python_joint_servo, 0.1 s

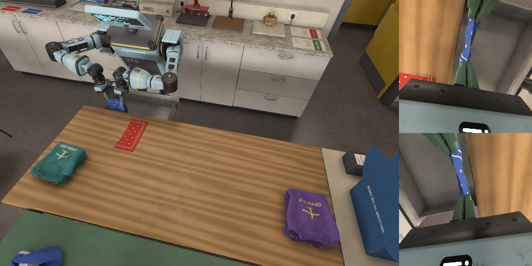R joints 122 41 -100 124 86 -73 -7, 416 -121 877, 4 15 -99, 100 -1 4, 2. L joints 109 17 -86 110 79 -85 2, 413 -20 879, 4 -16 -99, -100 1 -4, 2. Torso joints 386. Base. Camera 1463 700 1865, -66 -11 -74, -20 98 4
right.servo_j([2.127, 0.721, -1.752, 2.159, 1.507, -1.271, -0.125])
right.gripper.move(0.002)
left.servo_j([1.901, 0.298, -1.499, 1.928, 1.386, -1.487, 0.034])
left.gripper.move(0.002)
torso.move(0.386)
base.move(0.000, 0.000, 0.000)

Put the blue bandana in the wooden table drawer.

right.servo_j([2.118, 0.717, -1.794, 2.173, 1.429, -1.233, -0.095])
right.gripper.move(0.004)
left.servo_j([1.882, 0.301, -1.528, 1.942, 1.318, -1.465, 0.047])
left.gripper.move(0.005)
torso.move(0.385)
